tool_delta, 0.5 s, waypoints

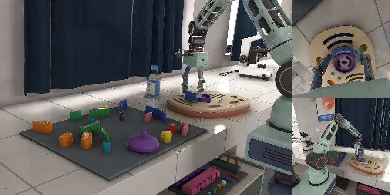R 225 317 1355, 0 100 0, -54 0 84, 87. Base. Camera 400, 1 25 97, 100 -5 0

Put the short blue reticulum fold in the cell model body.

R499500505500500500491 B500500500
